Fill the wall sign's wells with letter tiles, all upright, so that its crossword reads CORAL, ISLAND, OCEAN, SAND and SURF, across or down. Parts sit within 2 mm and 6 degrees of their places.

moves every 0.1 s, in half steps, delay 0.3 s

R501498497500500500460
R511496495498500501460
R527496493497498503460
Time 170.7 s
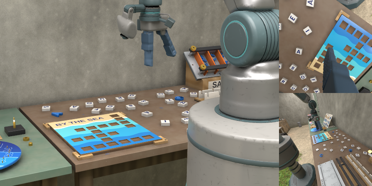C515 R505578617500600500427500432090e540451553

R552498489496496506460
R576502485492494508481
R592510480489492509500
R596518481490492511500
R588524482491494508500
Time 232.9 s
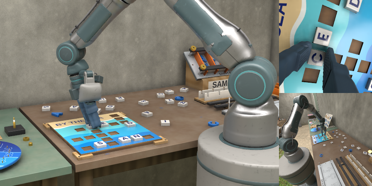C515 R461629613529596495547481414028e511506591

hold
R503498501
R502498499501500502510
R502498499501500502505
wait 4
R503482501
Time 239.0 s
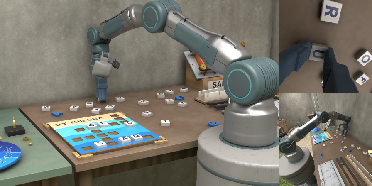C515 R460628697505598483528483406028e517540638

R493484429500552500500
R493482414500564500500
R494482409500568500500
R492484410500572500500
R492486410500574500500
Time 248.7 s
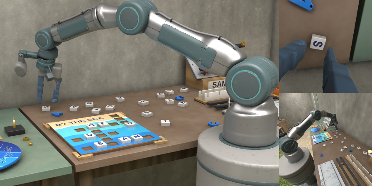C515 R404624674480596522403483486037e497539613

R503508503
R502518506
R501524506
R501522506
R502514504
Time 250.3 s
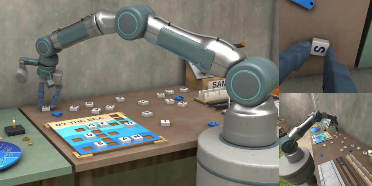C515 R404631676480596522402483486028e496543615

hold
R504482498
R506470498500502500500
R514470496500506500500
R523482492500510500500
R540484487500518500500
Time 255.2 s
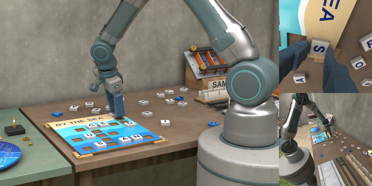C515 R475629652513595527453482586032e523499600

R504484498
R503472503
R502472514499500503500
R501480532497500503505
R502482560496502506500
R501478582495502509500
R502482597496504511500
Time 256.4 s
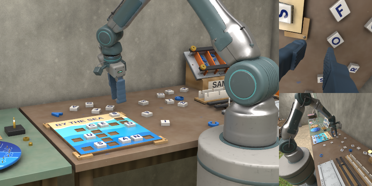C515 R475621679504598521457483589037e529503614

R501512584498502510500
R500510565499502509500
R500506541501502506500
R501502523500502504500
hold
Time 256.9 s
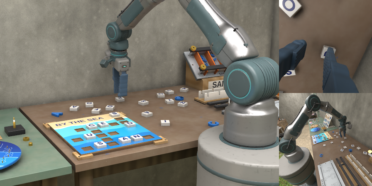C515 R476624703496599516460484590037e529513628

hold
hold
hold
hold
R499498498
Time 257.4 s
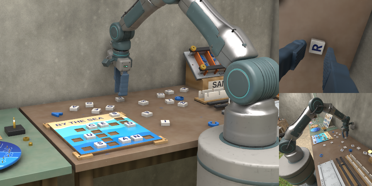C515 R475625710493599516462483591037e530517632

hold
R499498498
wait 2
R501508497
R501518497500498500500
R501524497
R500522500
R500516500
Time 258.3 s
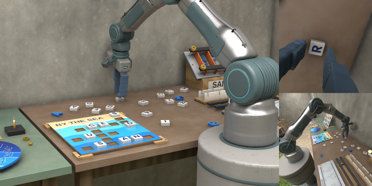C515 R475627710493599516461483591037e529518632

R501508497
hold
hold
hold
R500498500500500500463
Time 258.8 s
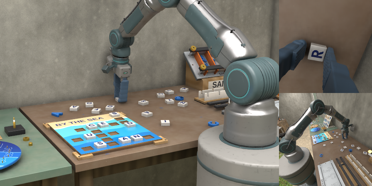C515 R475631710493599516461483591037e528520633

hold
hold
R501496497
hold
hold
hold
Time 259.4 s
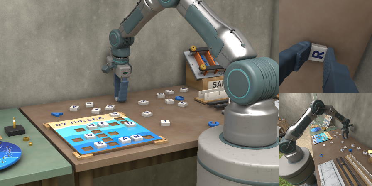C515 R475632710493599515461483591028e528520633

hold
R501482497
R500470496
R499468487500492500500
R498476475500480500500
R492484451500462500500
R490486430500446500500
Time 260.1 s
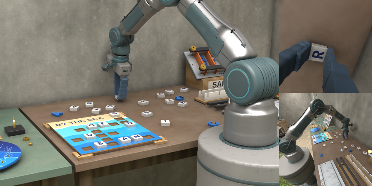C515 R475629710493599516461483591028e529518633

R488486416500436500500
R489484409498432501500
R488484405498428501500
R489486404498426501500
R489488404498426501500
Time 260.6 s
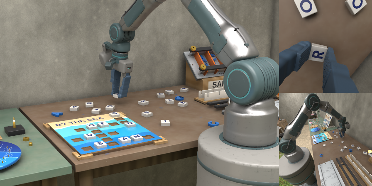C515 R472624693487598512425482564028e531507623

R491488404498428501500
R493488403497428499500
R495488402497426499500
R495492402498426501500
R498494403498426501500
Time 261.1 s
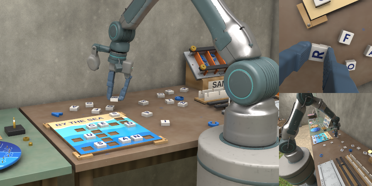C515 R469621668482598501402482502028e533499612

R500498404498426501500
R499498407498426501500
R501500406497426499500
R502500408499426498500
R503502410498426501500
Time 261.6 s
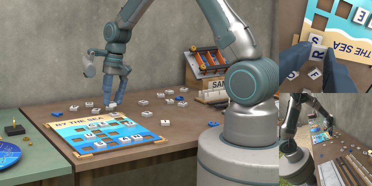C515 R468620644485598491419483444028e533495604

R504502409498428501500
R503502411498428501500
R504502413498428501500
R504506418497430499500
R504508424499436498500
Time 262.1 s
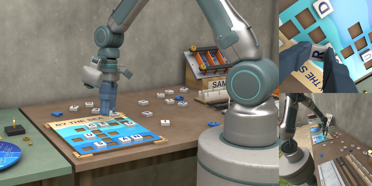C515 R468621617496599483480483404028e530492592

R504510437500446500500
R505510450498456501500
R504508468498470501500
R504504483498484501500
R503500492500494500500
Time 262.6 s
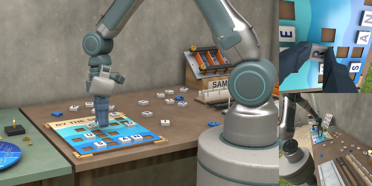C515 R468624597507599484537483409028e526492584

R503498497500498500500
R502498499
hold
hold
hold
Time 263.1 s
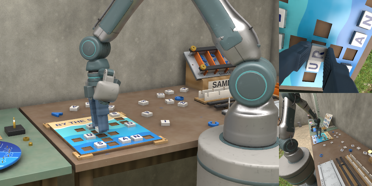C515 R469625593509598485547482414028e525493583

R503498503
hold
hold
R504496500
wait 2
R502502499499500503500
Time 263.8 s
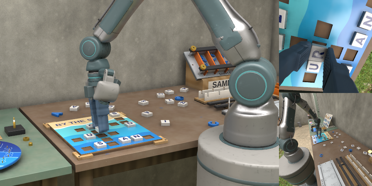C515 R469625594509598485547482414028e525493583

R503508497
R505512496498500501500
R504510498
R502510499
R502508499
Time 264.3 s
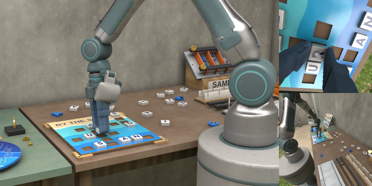C515 R469627593508598484547482414028e525493584

R502506499
R503504501
hold
hold
hold
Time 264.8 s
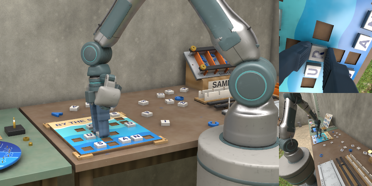C515 R469630593508598483547482414028e523494584

R503498501500500500510
R503496501500500500504
hold
hold
hold
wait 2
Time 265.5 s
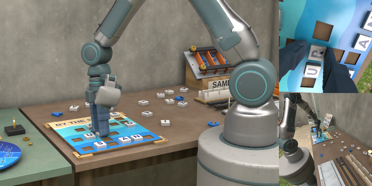C515 R469629593508598484547482414032e523494584

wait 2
R502484499
R501472502
R499472513498504501500
R496480532500508500505
R490482559500516500500
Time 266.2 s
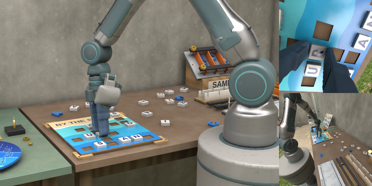C515 R469627594508598484547482414032e525493584

R486478580500522500500
R485480596500528500500
R481486604502530499500
R481492608502530499500
R479496609502530499500
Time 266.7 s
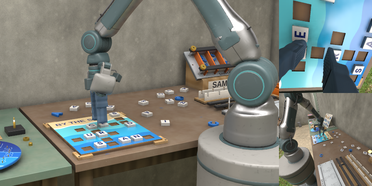C515 R466622611505598482533481407037e526494592

R480502611503532501500
R479506609503532501500
R481508604502530499500
R483510597502526499500
R485512582503522501500
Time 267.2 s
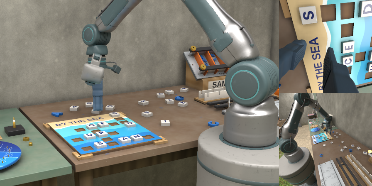C515 R460621638501598482507482402037e523501603

R489510566503518501500
R493504544502512499500
R497502523502508499500
R499500509
hold
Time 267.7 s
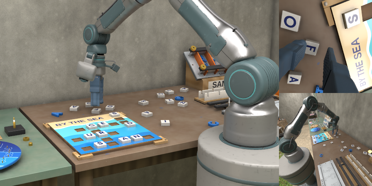C515 R456625660498598482486482403037e520512617

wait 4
R501498497
hold
hold
hold
R501508497
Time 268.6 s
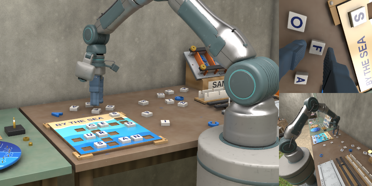C515 R456625662497599483483483403037e519513618

R501520497
R501526497
R502522499
R502514499
R502508499
hold
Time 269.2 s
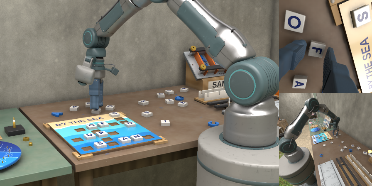C515 R456630662498598483483483403037e518516619

hold
R502496499501500502463
hold
hold
hold
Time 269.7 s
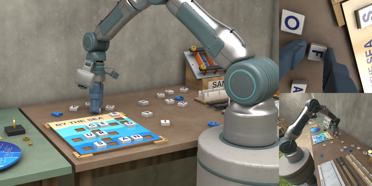C515 R456632662497599483483483403037e517516620

hold
hold
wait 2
R502482499
R501470497500502500500
R504466489500510500500
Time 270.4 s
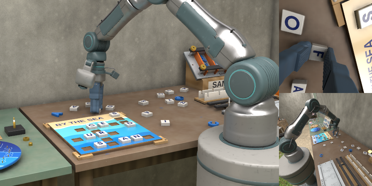C515 R456631662497599483483483403028e517516620

R507474480499520498500
R507474466500538500500
R510474452500554500500
R512474442500564500500
R513480440500570500500
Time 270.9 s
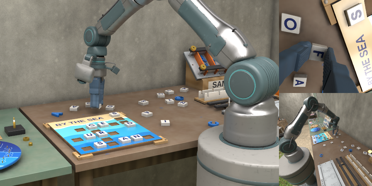C515 R456625659495599484472483405028e521510616

R516488441500574500500
R518490440500576500500
R518492440500576500500
R518494440500574500500
R520496441500574500500
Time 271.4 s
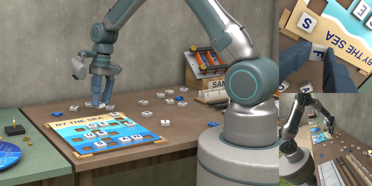C515 R459621644486599490421483441028e528497603

R523498442500576500500
R524500444500576500500
R523500442499574498500
R525502441499574498500
R528504442500576500500
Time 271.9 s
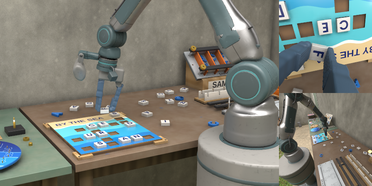C515 R464620628483598502402483506028e534490591

R528508444500574500500
R527508447500568500500
R524512455500558500500
R519512463500548500500
R515510474498532501500
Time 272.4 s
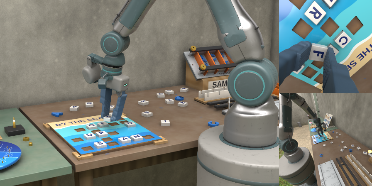C515 R471622613488598512428483567028e536486581

R509504485498518501500
R507500495
hold
R503498501500502500500
R502498499
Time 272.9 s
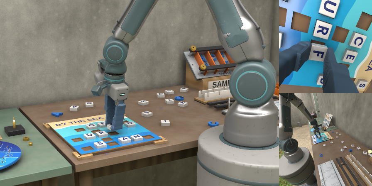C515 R474625605491598515452483586028e535486579

hold
hold
R502502499503500501500
R501506497505500502500
R502510499
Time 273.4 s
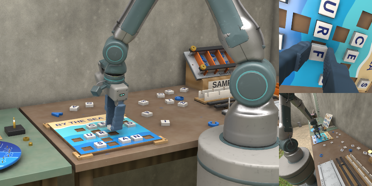C515 R474625605492598515453483587028e535487579

R502512499
R503510501
R503508501
R502506499
R502504499
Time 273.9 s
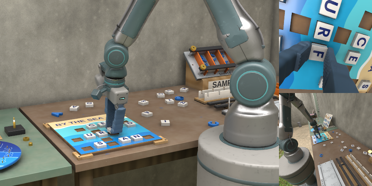C515 R474628605491598517453480586028e533488579

hold
hold
R502498499
R502496499500502500510
R502496499500502500504
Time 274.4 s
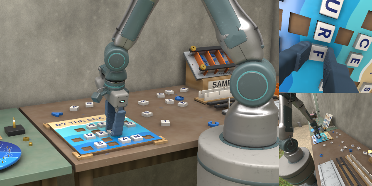C515 R474630605491598518453480586028e532488579

hold
hold
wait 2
R502484499
R504472500
R512472512500498500500
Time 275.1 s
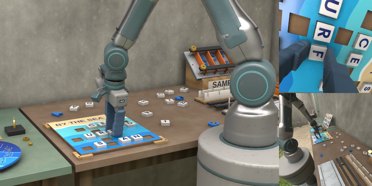C515 R474629605491598518454480586032e532488579

R521482528500494500505
R537484550498492501500
R550480566498488501500
R560482579500486500500
R562486584500486500500
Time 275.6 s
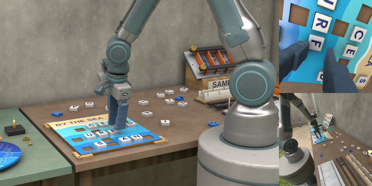C515 R478624611491598517451481585032e539485580

R565492590500484500500
R565492592502484499500
R567494591502484499500
R567496591502484499500
R568500593501484497500
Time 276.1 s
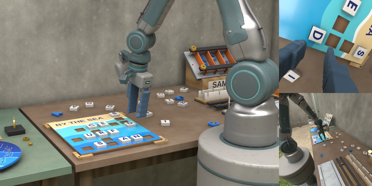C515 R494621634488598514439481577037e549483589

R567502591501484497500
R565502592502484499500
R567504591500484500500
R567506591499484498500
R565508590501486497500
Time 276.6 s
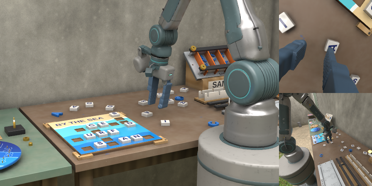C515 R512621658486598512428482567037e555485600

R561508587502486499500
R558508580502486499500
R551506567501488497500
R540504552501490497500
R526502535502494499500
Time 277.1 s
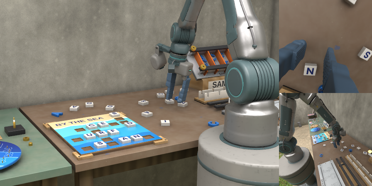C515 R529624682485598509419482556037e561491615

R514500518
R506500504502498499500
R502498499
hold
hold
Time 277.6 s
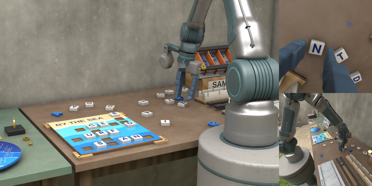C515 R536625691485598509416482551037e563494621

hold
hold
R498498496
hold
R498498496
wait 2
R499508498
R500520500500502500500
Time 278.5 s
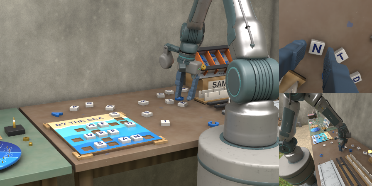C515 R536625691485598509416483551037e563494621

R500526500
R501522497
R500516496
R499508498
hold
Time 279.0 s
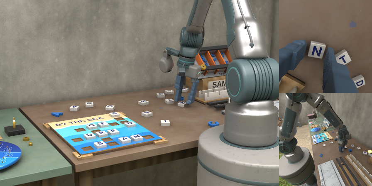C515 R536630691485599509416483552037e562496624

hold
R501496497500500500463
hold
hold
hold
R498498496
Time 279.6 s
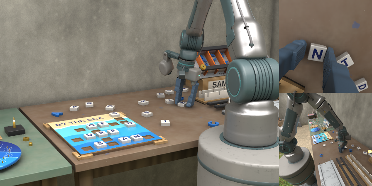C515 R536632691485598509416483552037e562497625

hold
hold
hold
R501484497
R498470496500498500500
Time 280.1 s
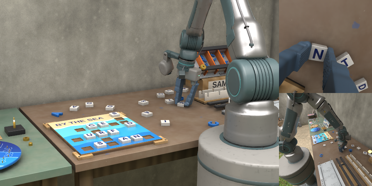C515 R536632691485598509416483552028e562497625

R493468490500496500500
R482474479500492500500
R466480460500482500500
R452482444500472500500
R442484431500468500500
